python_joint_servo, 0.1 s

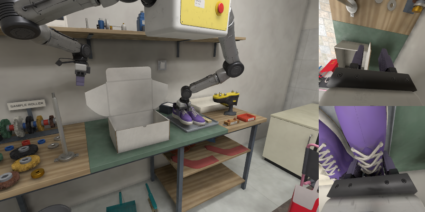R joints -4 40 -45 94 13 -55 60, 304 -297 88, 25 -5 -97, 20 98 0, 51. L joints 62 54 -86 103 62 -83 -49, 484 323 359, 4 17 -99, 98 -20 0, 40. Torso joints 649. Base. Camera -480 517 499, 75 -58 -30, -61 -79 -1
right.servo_j([-0.074, 0.704, -0.782, 1.648, 0.220, -0.961, 1.041])
right.gripper.move(0.051)
left.servo_j([1.091, 0.946, -1.494, 1.806, 1.087, -1.444, -0.854])
left.gripper.move(0.040)
torso.move(0.649)
base.move(0.000, 0.000, 0.000)

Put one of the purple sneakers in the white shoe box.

right.servo_j([-0.111, 0.778, -0.828, 1.848, 0.195, -1.040, 1.026])
right.gripper.move(0.042)
left.servo_j([1.092, 0.947, -1.494, 1.808, 1.087, -1.445, -0.854])
